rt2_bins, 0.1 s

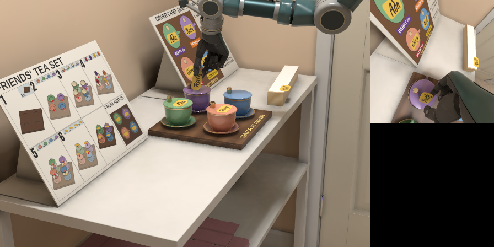R 609 -182 920, 27 35 -90, -14 -91 -40, 10, tips 15 30 124, 15 66 125, 6 44 74, -10 40 66, -22 39 60. Base. Camera -64 1401 1433, 39 -85 -36, -91 -41 -2

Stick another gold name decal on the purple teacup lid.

0 128 127 127 129 128 129 229 128 128 128 128 128 128 128 128 128 128 128 128 128 128 128 128 128 128
